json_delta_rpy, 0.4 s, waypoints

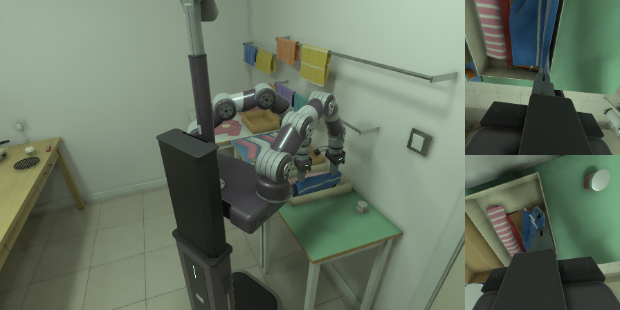R 561 -198 141, 7 -4 -100, -56 -83 -1, 2. L 411 -103 141, 2 -2 -100, -55 -83 0, 2. Base. Camera -573 -630 927, 61 61 -50, 68 -73 -6

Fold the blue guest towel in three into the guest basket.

{"right": {"position": {"x": 8.0, "y": 15.7, "z": 17.3}, "rotation": {"roll": -0.2, "pitch": -0.3, "yaw": 0.0}}, "left": {"position": {"x": 7.7, "y": 15.2, "z": 18.8}, "rotation": {"roll": 0.0, "pitch": 0.1, "yaw": 0.0}}, "base": {"forward": 0.4, "left": 0.2, "turn_left": 0.1}}
